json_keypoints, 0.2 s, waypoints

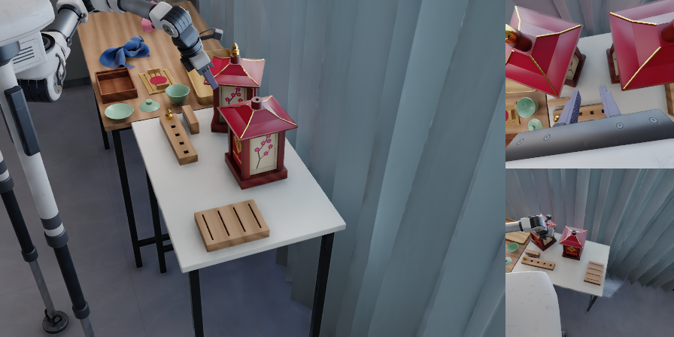R 677 -180 248, 38 -15 -91, -35 -94 1, 35. Camera -260 -1274 1090, 55 54 -63, 71 -71 1
{"arm": {"points": [631.2, -161.4, 357.3, 686.7, -153.6, 247.7, 667.5, -205.5, 248.2]}}

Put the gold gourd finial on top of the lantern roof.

{"arm": {"points": [625.4, -119.6, 327.8, 679.5, -106.1, 218.0, 665.3, -159.6, 218.3]}}
